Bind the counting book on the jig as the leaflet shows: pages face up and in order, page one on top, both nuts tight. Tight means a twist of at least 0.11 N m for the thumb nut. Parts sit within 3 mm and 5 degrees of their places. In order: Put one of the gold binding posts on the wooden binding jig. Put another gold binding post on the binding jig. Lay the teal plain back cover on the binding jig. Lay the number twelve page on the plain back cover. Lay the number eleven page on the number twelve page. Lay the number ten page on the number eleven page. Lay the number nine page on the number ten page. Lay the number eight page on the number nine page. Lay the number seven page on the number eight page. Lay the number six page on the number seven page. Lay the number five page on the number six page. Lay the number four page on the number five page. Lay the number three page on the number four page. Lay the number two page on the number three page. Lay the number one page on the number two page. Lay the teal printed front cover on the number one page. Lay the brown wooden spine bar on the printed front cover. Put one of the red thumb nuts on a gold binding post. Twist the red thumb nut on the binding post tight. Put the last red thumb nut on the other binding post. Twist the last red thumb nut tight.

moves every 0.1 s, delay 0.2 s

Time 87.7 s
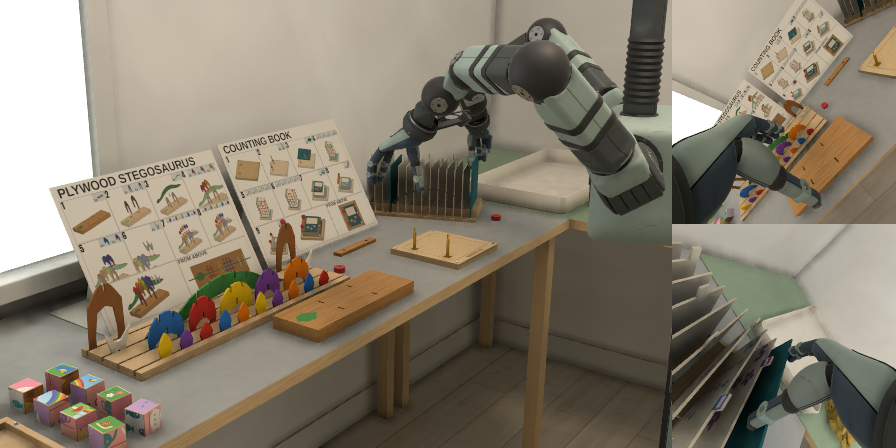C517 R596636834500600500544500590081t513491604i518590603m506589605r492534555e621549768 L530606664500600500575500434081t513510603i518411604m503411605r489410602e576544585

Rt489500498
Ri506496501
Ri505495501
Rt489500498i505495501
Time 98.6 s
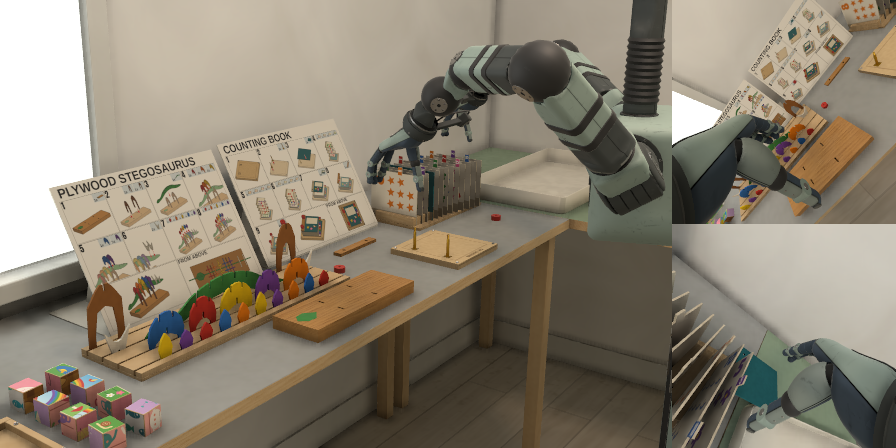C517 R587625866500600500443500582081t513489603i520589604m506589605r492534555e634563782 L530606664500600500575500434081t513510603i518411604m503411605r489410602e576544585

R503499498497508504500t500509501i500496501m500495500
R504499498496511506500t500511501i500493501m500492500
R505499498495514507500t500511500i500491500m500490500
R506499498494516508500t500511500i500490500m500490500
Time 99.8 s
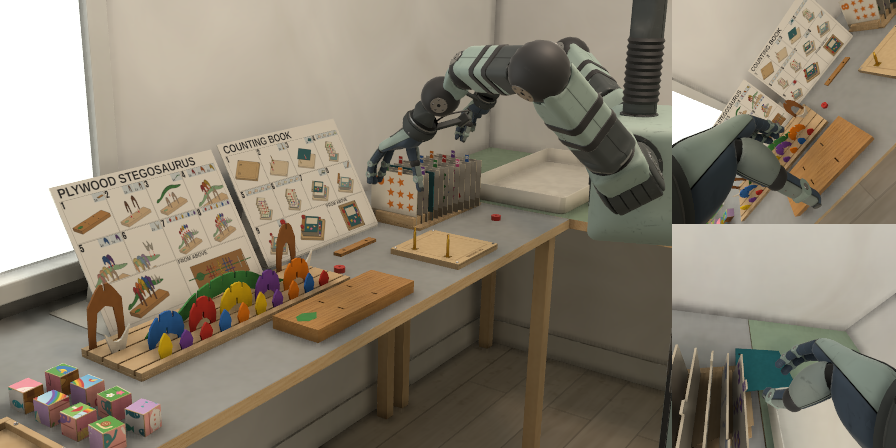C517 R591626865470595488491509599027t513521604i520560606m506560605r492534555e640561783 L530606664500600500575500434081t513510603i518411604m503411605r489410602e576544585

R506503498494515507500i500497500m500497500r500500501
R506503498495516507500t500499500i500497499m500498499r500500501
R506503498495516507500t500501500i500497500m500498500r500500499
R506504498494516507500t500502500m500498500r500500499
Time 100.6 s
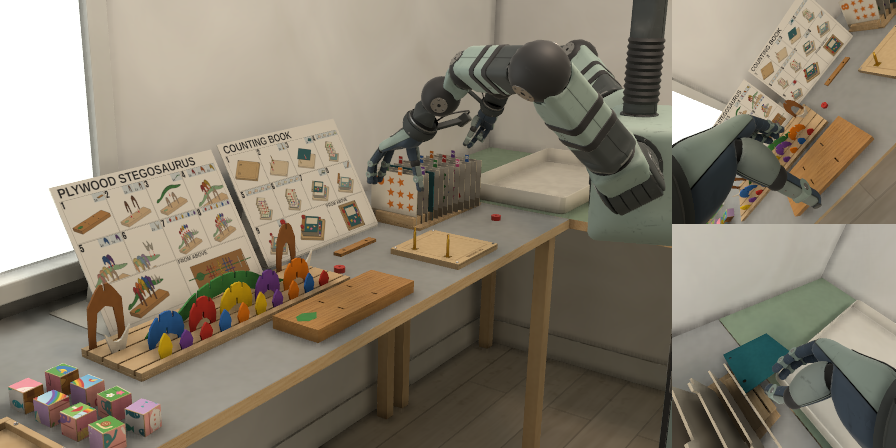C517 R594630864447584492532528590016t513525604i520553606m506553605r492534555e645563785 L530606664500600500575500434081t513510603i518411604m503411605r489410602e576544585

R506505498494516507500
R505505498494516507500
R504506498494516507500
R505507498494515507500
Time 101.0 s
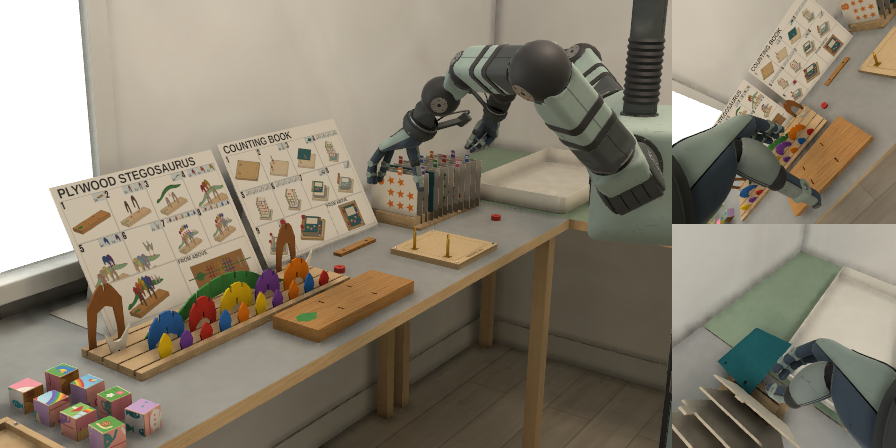C517 R596633864435576500550542576014t513526604i520552605m505553605r492534556e648565786 L530606664500600500575500434081t513510603i518411604m503411605r489410602e576544585

R505507498494515507500
R504507498494515507500
R504507499494516507500
R504507499494515508500
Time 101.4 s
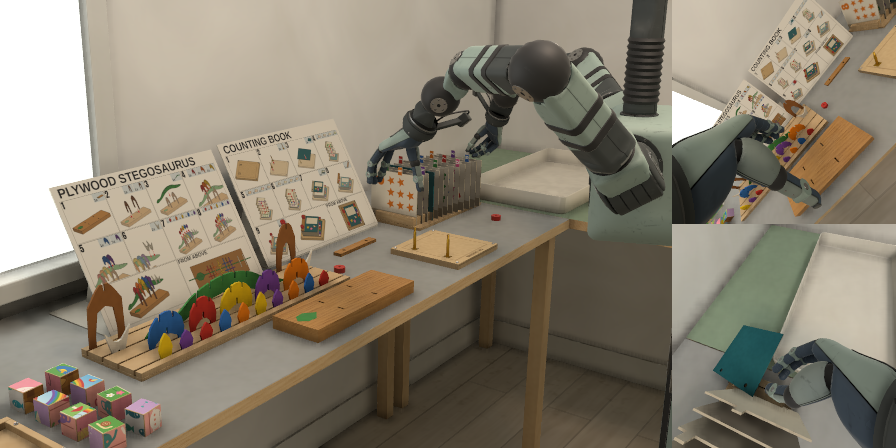C517 R597636864428569509560555558014t513526604i520552605m505553605r492534556e650568787 L530606664500600500575500434081t513510603i518411604m503411605r489410602e576544585

R504508498493515508500
R503508498493516508500
R503508499494515507500
R502509499494515507500
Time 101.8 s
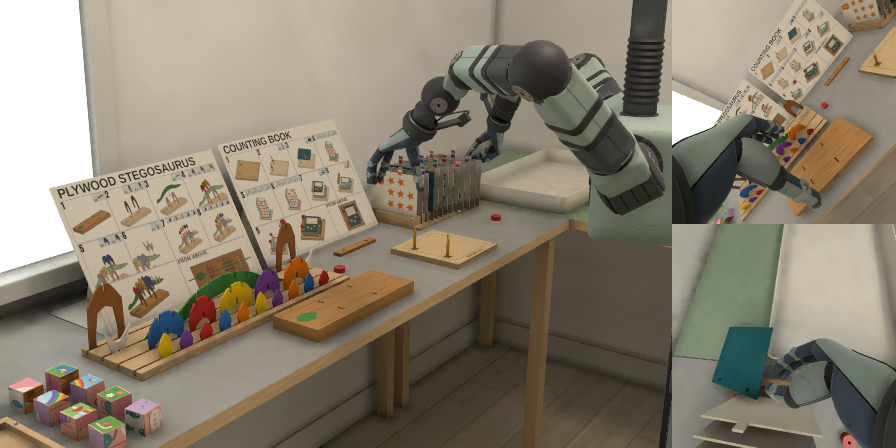C517 R598639865425563519564566539014t513526604i520552605m505553605r492534556e651572788 L530606664500600500575500434081t513510603i518411604m503411605r489410602e576544585

R502509499494515508500
R502509499494515508500
R502509499493515508500
R501509498493515508500
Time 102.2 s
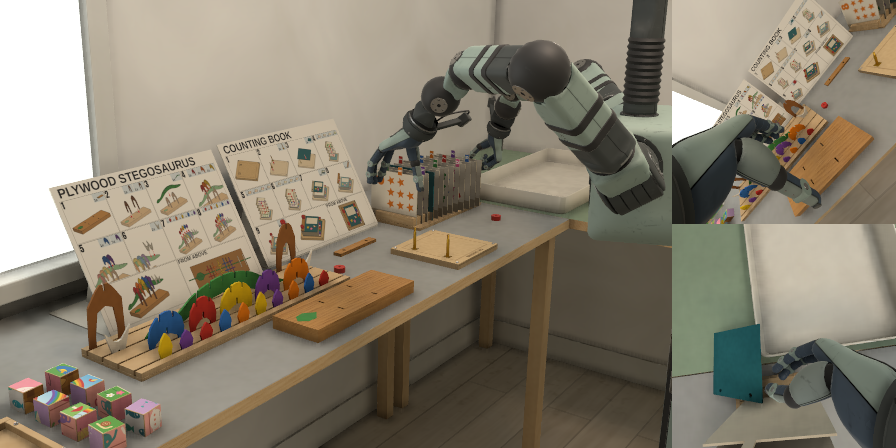C517 R599644865424557531563576517014t513526604i520552605m505553605r492534556e652576789 L530606664500600500575500434081t513510603i518411604m503411605r489410602e576544585

R501509499494515508500
R501510499494515508500
R500510499494515508500
R500510499493515508500
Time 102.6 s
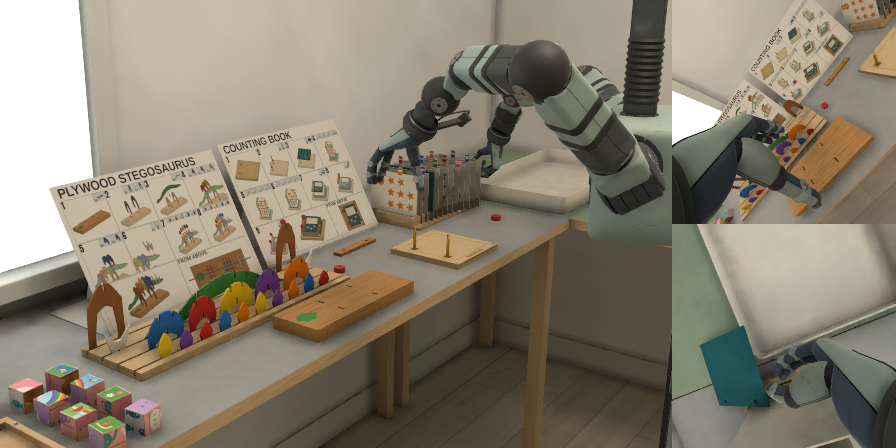C517 R599649866426551545553584493014t513526604i520552605m505553605r492534556e652579790 L530606664500600500575500434081t513510603i518411604m503411605r489410602e576544585

R500509500494514508500
R499507499495512506500
R500505499497509504500
R500502499499504503500
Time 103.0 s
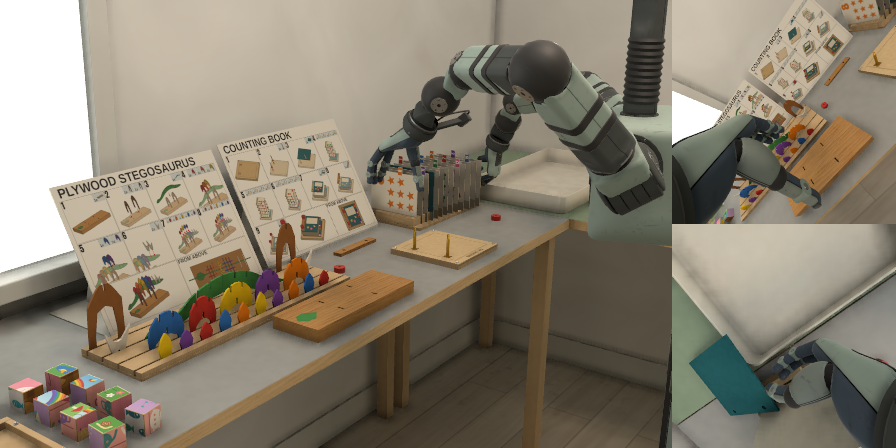C517 R599653867432547556539588474014t513526604i520552605m505553605r492534556e652583791 L530606664500600500575500434081t513510603i518411604m503411605r489410602e576544585

hold
hold
hold
hold
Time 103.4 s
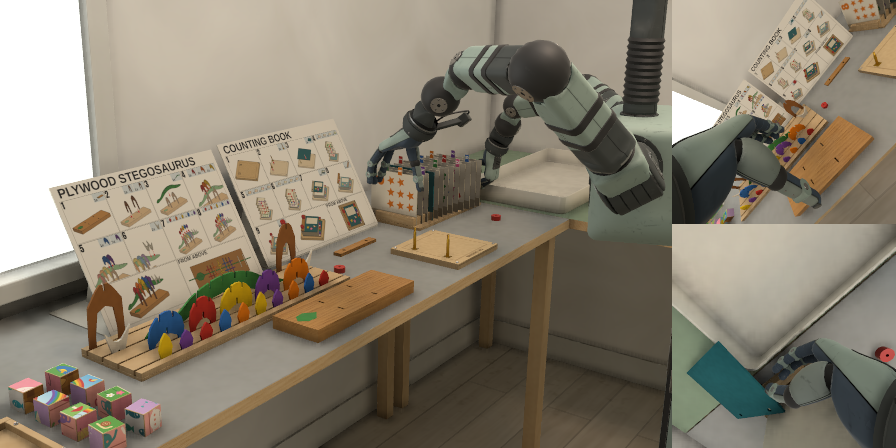C517 R599655867434546560533589468014t513526604i520552605m505553605r492534556e652584791 L530606664500600500575500434081t513510603i518411604m503411605r489410602e576544585

hold
R500498498
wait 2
R501498498
hold
R501499499
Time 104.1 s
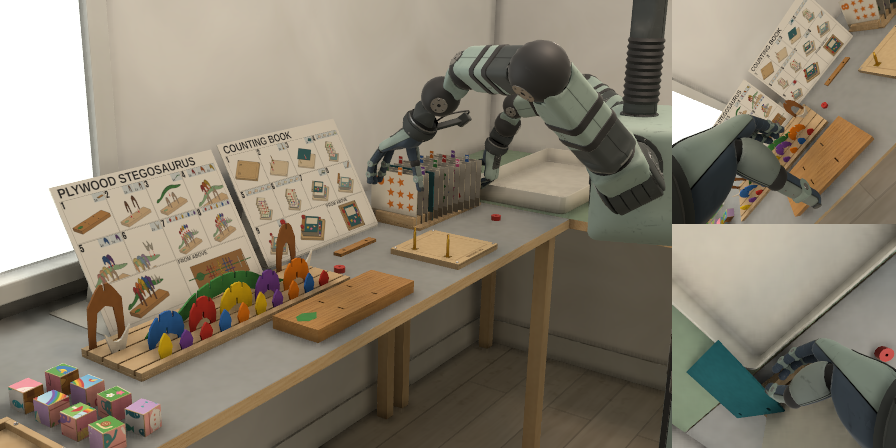C517 R599655867434546560533589468014t513526604i520552605m505553605r492534556e652584791 L530606664500600500575500434081t513510603i518411604m503411605r489410602e576544585

R496502500499501498500
R490505502499501497500
R486506505
R488506507
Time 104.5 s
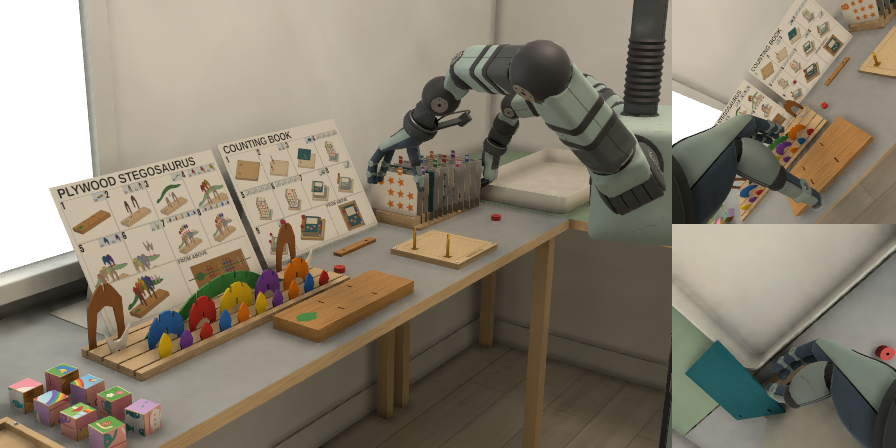C517 R598656867436547560534588467014t513526604i520552605m505553605r492534556e650584791 L530606664499600500575500434081t513510603i518411604m503411605r489410602e576544585

R491505507
R493504506500500500500
R494503505
R495502503
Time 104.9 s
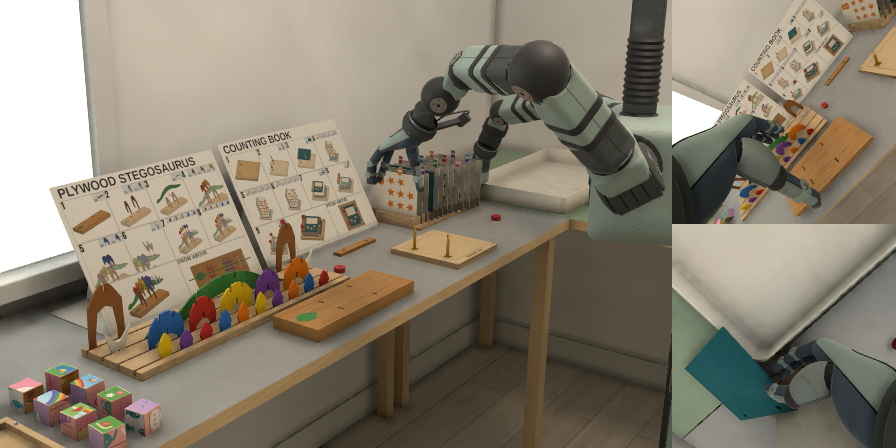C517 R593659871436548560535588467014t513526604i520552605m505553605r492534556e639587790 L530606664500600500575500434081t513510603i518411604m503411605r489410602e576544585

hold
hold
hold
hold
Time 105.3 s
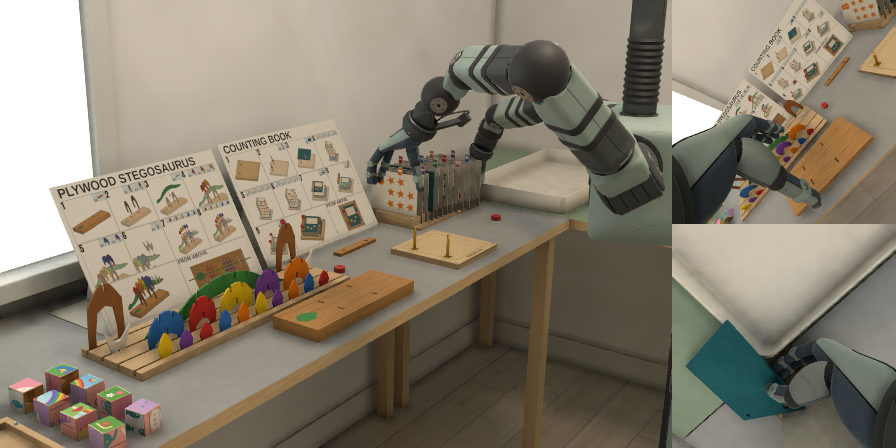C517 R591660873436548560535588467014t513526604i520552605m505553605r492534556e634591789 L530606664500600500575500434081t513510603i518411604m503411605r489410602e576544585

R500498499t500501500i500499500m500498500
R500497499t500504500i500496500m500495500
R500497499i500496500m500495500
Rt500504500i500495500m500495500
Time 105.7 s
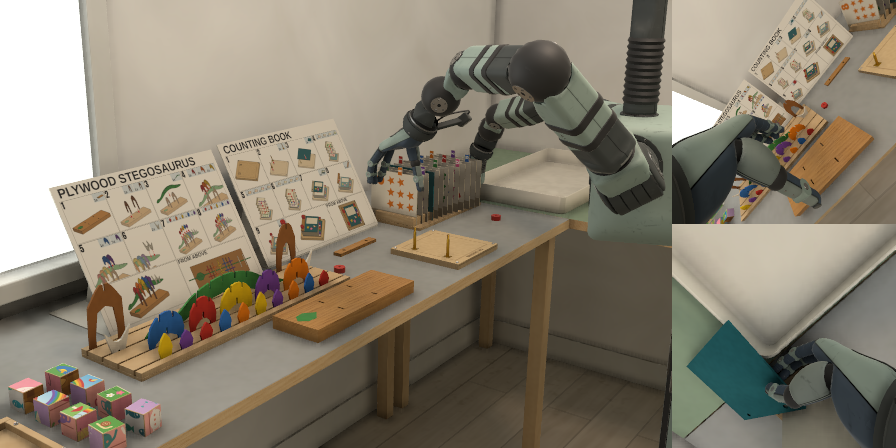C517 R591659873436548560535588467013t513527604i520552605m505552605r492534556e634591789 L530606664500600500575500434081t513510603i518411604m503411605r489410602e576544585

Rt500504500i500495500m500495500
Rt499504500i500495500m500495500
Rt499504500i500495500m500496500
R501498498t500505498i499498499m500498498
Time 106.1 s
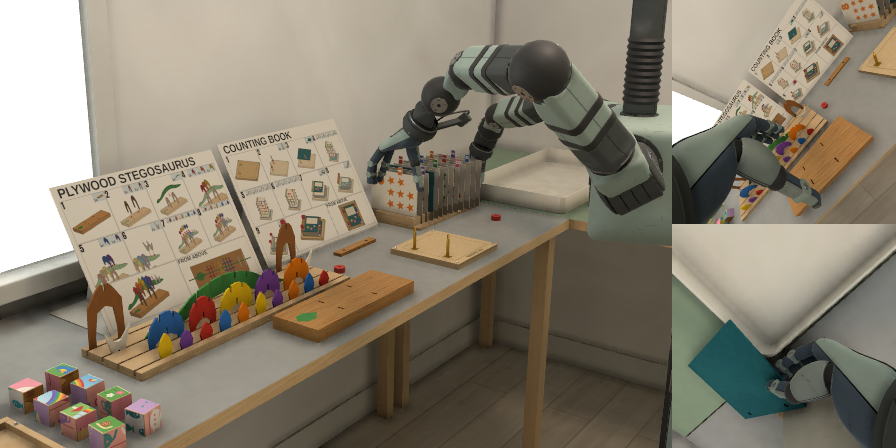C517 R590659873436548560535588467002t513531605i520546605m506545606r492534556e634591789 L530606664500600500575500434081t513510603i518411604m503411605r489410602e576544585

R501495499t502513495i498495497m499495496r500500498
R502490500t503520491i497492495m499491494
R503484500i498491496r500500497
R506479501t502519492i498490496m499490495
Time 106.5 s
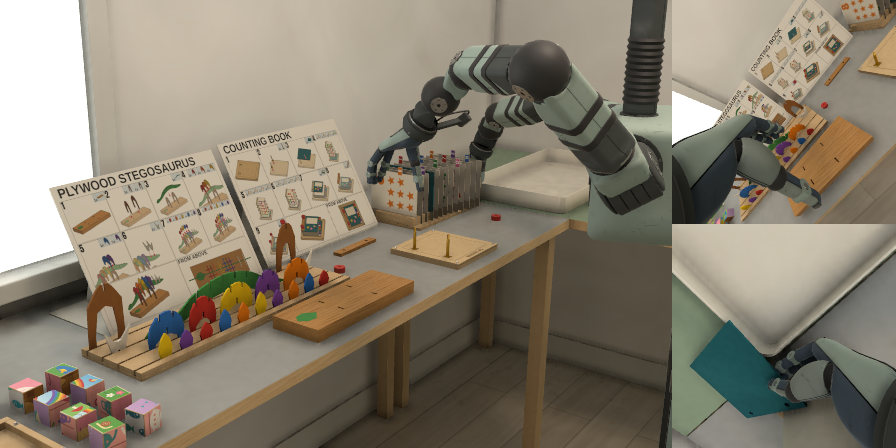C517 R591658873436548560535588467000t513533604i520544605m505544605r492534555e634591789 L530606664500600500575500434081t513510603i518411604m503411605r489410602e576544585

R509475501r500500498
R511472501r500500498
R510474500t502519491i498491496r500500498
R509479499
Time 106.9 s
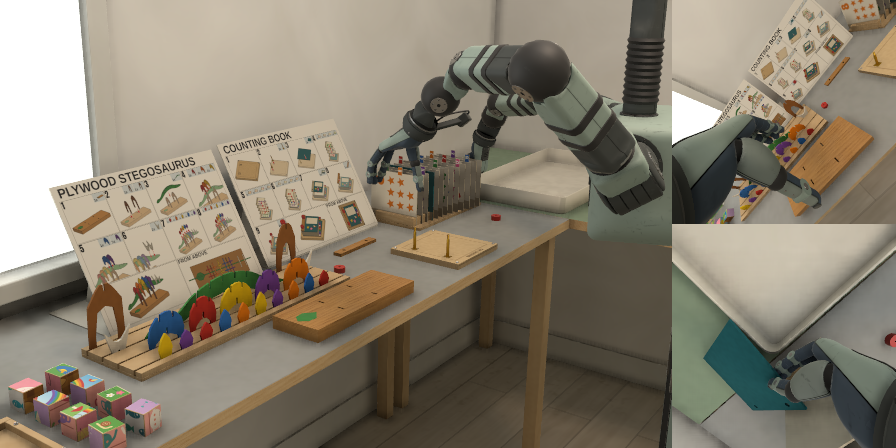C517 R593649874436548560535588467000t513533604i520544605m507543604r492534552e635586789 L530606664500600500575500434081t513510603i518411604m503411605r489410602e576544585

R506488498t502520491r500500498
hold
hold
Rr500501498
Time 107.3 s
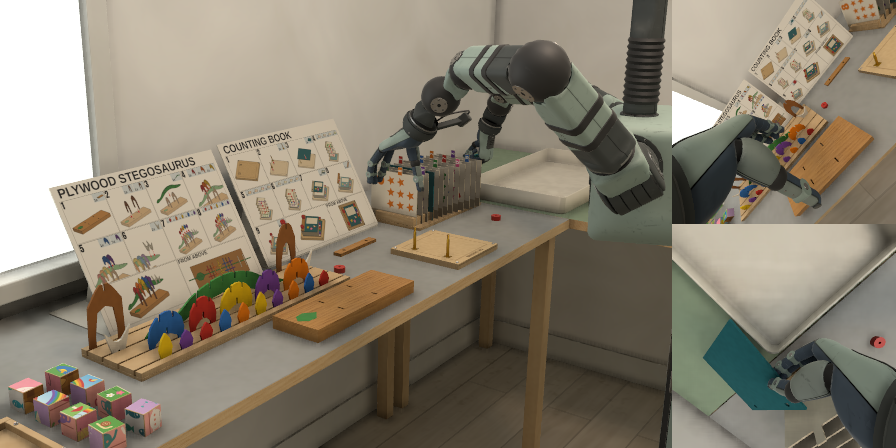C517 R596643874436548560535588467000t513533604i520544605m507543604r492534549e638582789 L530606664500600500575500434081t513510603i518411604m503411605r489410602e576544585

R500498499
R500494498e497498500 L501495498e499496501
R501487498e498490500 L501488498e499488501
R501480498r500501499e498482500 L501480499e499481502
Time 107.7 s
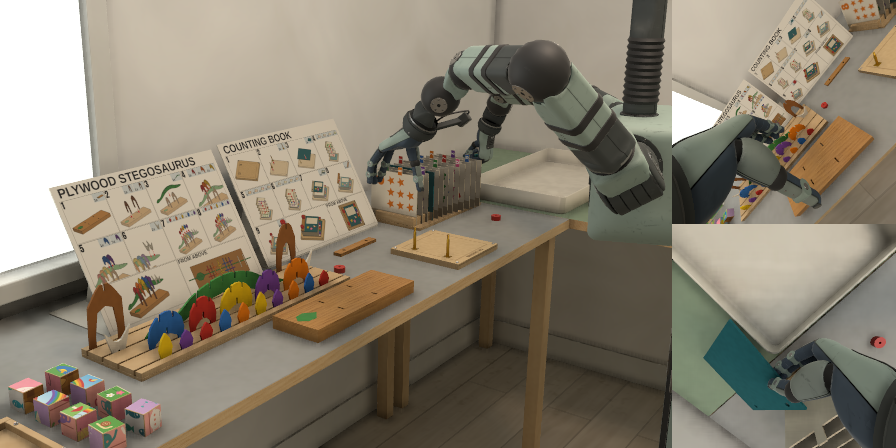C517 R596643874436548560535588467000t513533604i520544605m507543604r492535548e638582789 L530606664500600500575500434081t513510603i518411604m503411605r489410602e576544585

R501474498e498478499 L501475499e500478502
R501473498e497478499 L501474499e501478502
R501476498e498480499 L501478498e500479502
R501478498e498481500 L500479498e499480502
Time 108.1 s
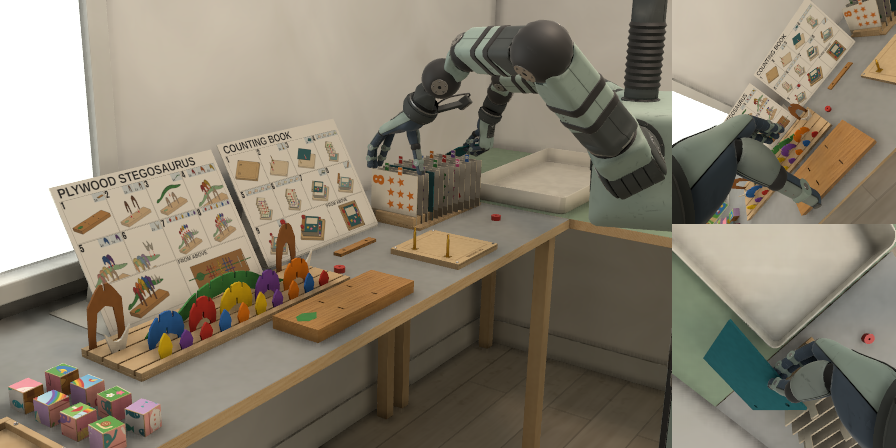C517 R596635874436548560535588467000t513533604i520544605m507543604r492536547e638574789 L530598664500600500575500434081t513510603i518411604m503411605r489410602e576537585

R501478498e498481500 L500480499e498480502
R501478499e498480500 L501479499e498480502
R501479498e498480500 L501479499e499480501
R501482498e498482500 L501483498e498481501
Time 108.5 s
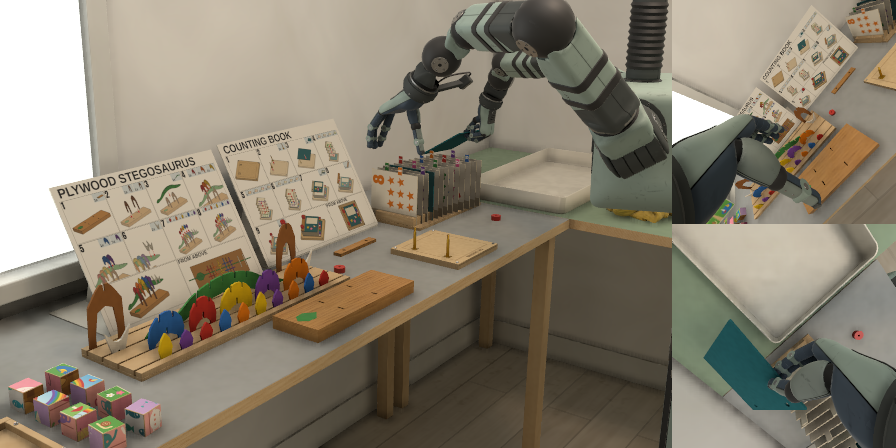C517 R596625874436548560535588467000t513533604i520544605m507543604r492536546e637565789 L530589664500600500575500434081t513510603i518411604m503411605r489410602e577528585

R501487498e499486500 L501488498e497484501
R501494498e499494500
hold
hold
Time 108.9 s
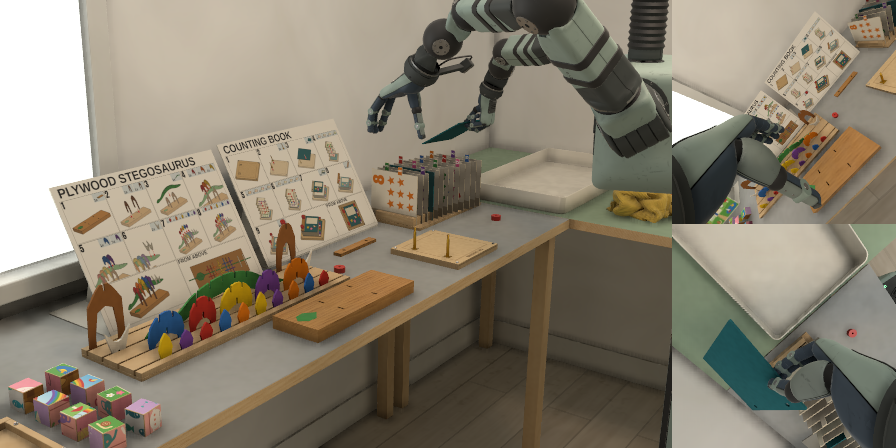C517 R596618874436548560535588467000t513533604i520544605m507543604r492536546e638557789 L530581664499600500575500434081t513510603i518411604m503411605r489410602e576519585

hold
hold
hold
Re495505499
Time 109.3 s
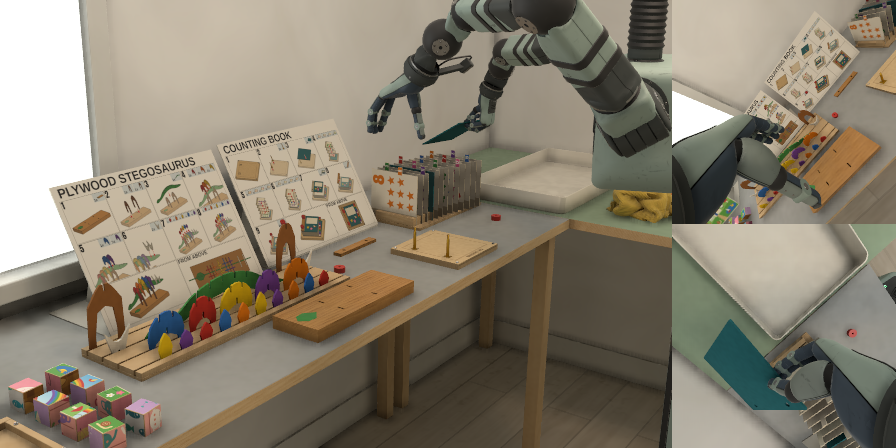C517 R596618874436548560535588467000t513533604i520544605m507543604r492536546e638557789 L530581664500600500575500434081t513510603i518411604m503411605r489410602e576519585

Rt503520491i498492497
Re491509499
Re487512499
Re485512497
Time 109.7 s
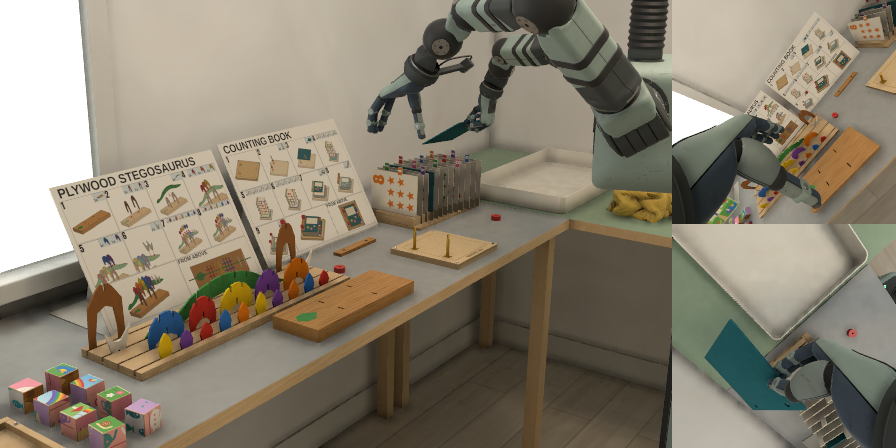C517 R596618874436548560535588467000t514533604i520544605m507543604r492536546e637558789 L530581664500600500575500434081t513510603i518411604m503411605r489410602e576519585

R501499498e484512496
R498499496e483511497 L499500496
R489500488499499502500e496501499 L495502487
R479501479499498503500e516491506 L489504476500500499500
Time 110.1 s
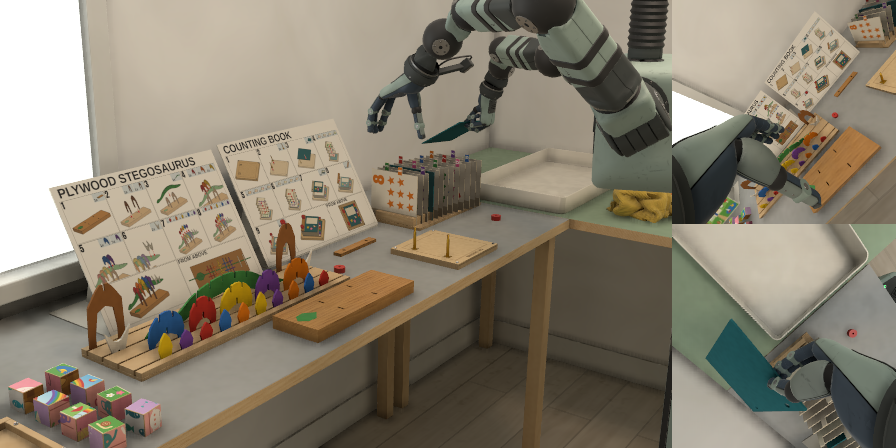C517 R596618875436548560535588467000t514533604i520544605m507543604r492536546e631563788 L530581664500600500575500434081t513510603i518411604m503411605r489410602e576519585

R470499470500497505500 L484506466
R465497465501496506500 L481507460499500499500
R465497462501496507500 L480508457
R465500459501495508500 L479507456
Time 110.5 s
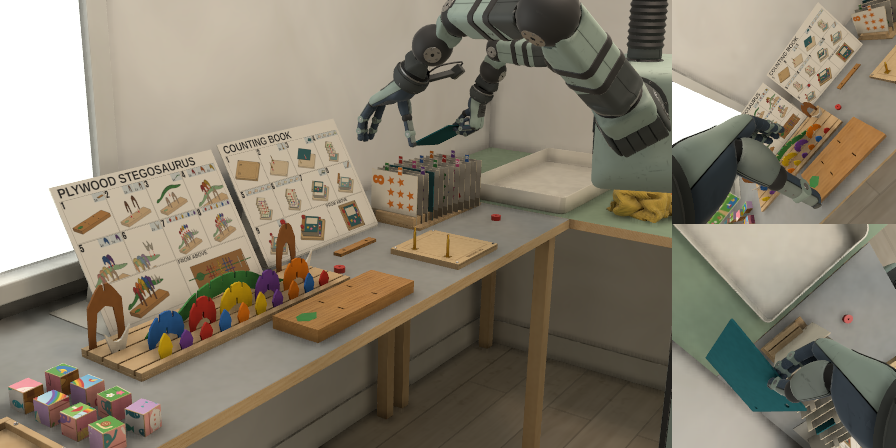C517 R587619867433546558532589467000t514533604i520544605m507543604r492536546e638561790 L525583655501600500575500434081t513510603i518411604m503411605r489410602e577523579

R468502457502496508500 L479507457
R471502456502496508500 L480507457
R473502454502496508500 L480506456
R475502454503496508500 L480506458
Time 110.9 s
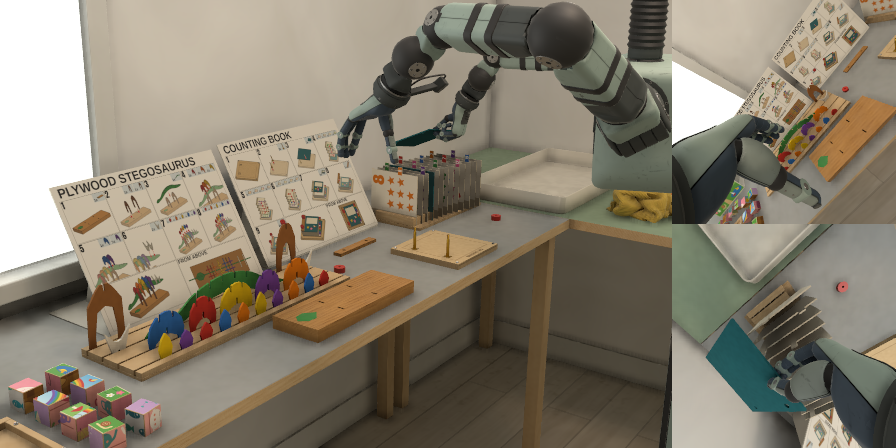C517 R571619850425537555524593471000t514533604i520544605m507543604r492536546e649563791 L516586637501600500575499434081t513510603i518411604m503411605r489410602e579529570

R477503452503496508500 L480507459e500513491
R478504451503495508500 L482507461500499501500
R480503451504495508500 L487505470
R483503451505496508500 L492503480
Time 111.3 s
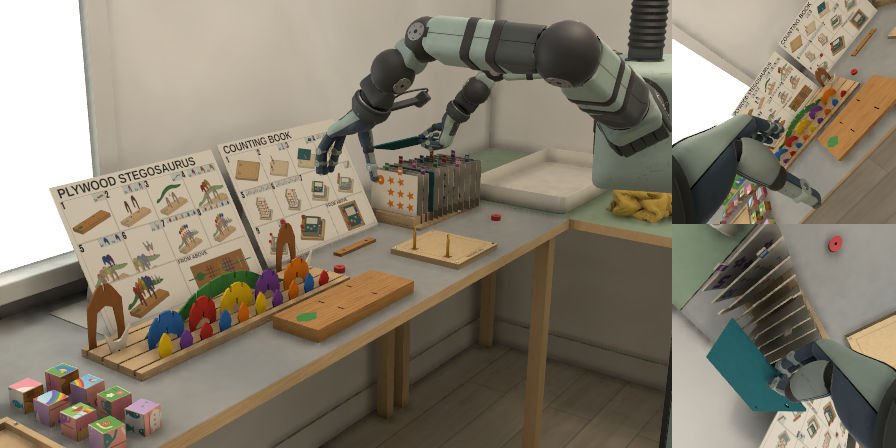C517 R558620828418524551513596477000t514533604i520544605m507543604r492536546e653565791 L505590616501600500575499434081t513510603i518411604m503411605r489410602e580535564

R485504451504496508500 L497501491
R485504450504496507500 L500499497
R486504451505496507500 L501499500
R487505449505496507500
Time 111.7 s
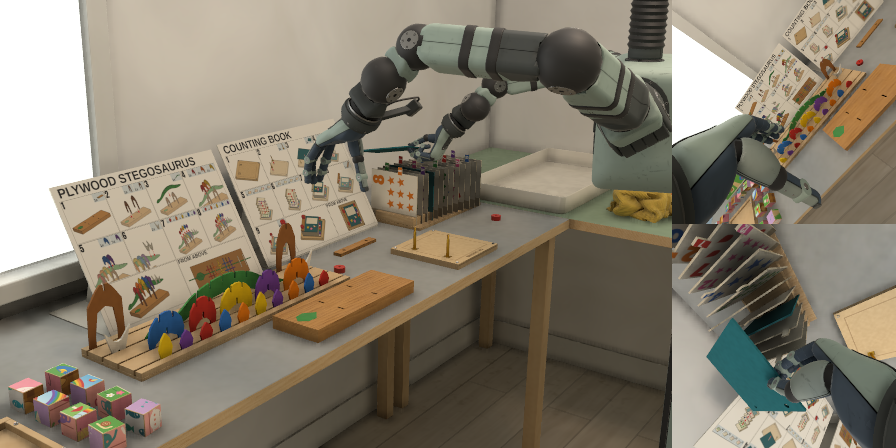C517 R549622806412511547503599484000t514533604i520544605m507543604r492536546e652567791 L501591609500600500576500435081t513510603i518411604m503411605r489410602e581538562

R489504449505496507500
R490504449505495506500e476509497
R492504449505495505500
R493504450505496505500
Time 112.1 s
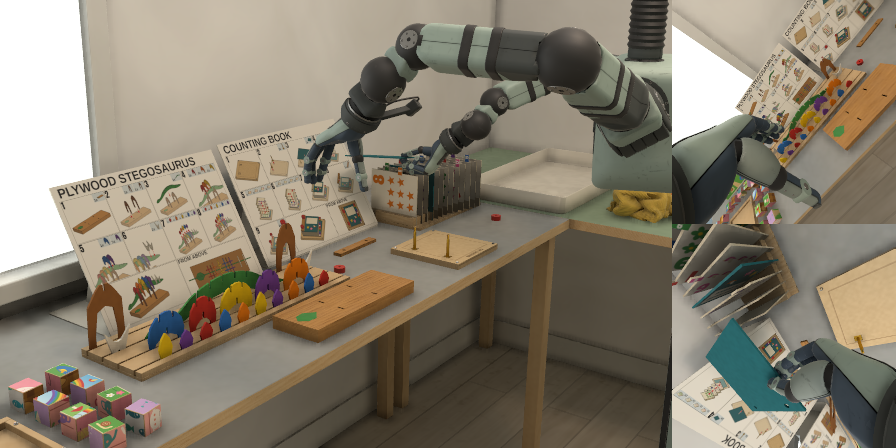C517 R543624784409498542494600492000t514533604i520544605m507543604r492536546e644568791 L501591609500600500576500435081t513510603i518411604m503411605r489410602e580537563

R494504449505496505500
R495506448505495504500t501520491i498492497
R496506448505494503500
R497505449505494502500
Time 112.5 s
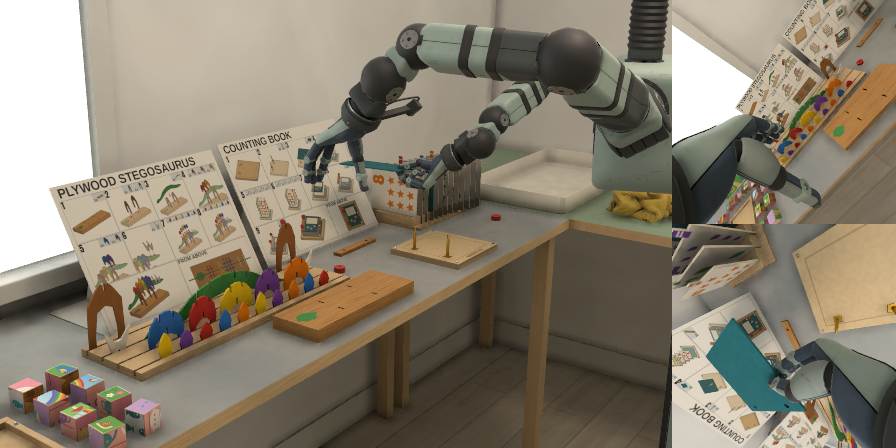C517 R539625765407490537488599498000t514533604i520544605m507543604r492536546e631572788 L501591609500600500576500435081t513510603i518411604m503411605r489410602e581538563

R499505450506495502500
R500505449506494501500
R501505450505494500500
R502506450505494499500
